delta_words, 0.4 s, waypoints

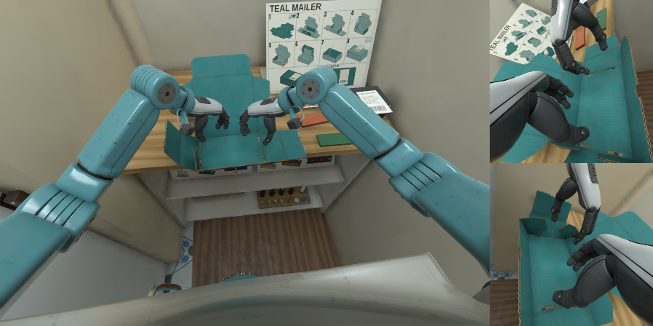R 32 458 396, -12 99 -12, -85 -4 53, 51, tips 15 14 124, 21 80 125, 4 80 125. L -95 448 401, -5 100 0, -70 -3 -71, 56, tips 15 -16 124, 21 -95 125, 4 -78 126. Base. Head -8 57. Camera 1395, 0 83 55, 100 0 0

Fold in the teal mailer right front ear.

R right 40 up 2 near 39 tipnear 11 cw 16 tipleft 9 close 1t500500500i500500500m500500500 L right 7 down 37 away 4 tipaway 1 ccw 3 close 4t500501500i500509500m500500500 E501500
